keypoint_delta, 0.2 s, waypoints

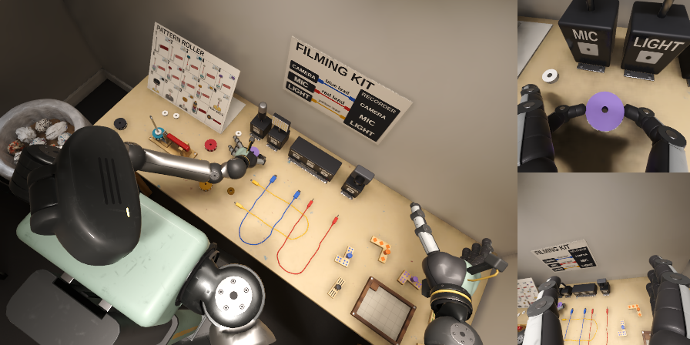R 406 617 146, 39 39 83, 85 20 -49, 126, tips 0 -75 145, 23 74 147, 0 74 147, -23 74 147. L 28 1204 610, 28 71 64, 89 7 -45, 50, tips 0 36 137, 23 -94 136, 0 -31 134, -23 -98 133. Base. Camera 1217, 4 92 39, 100 -4 0

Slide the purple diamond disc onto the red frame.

R501500501 L500498501487500505513501492t500494496i500504502m500509494r500506505 B500499500
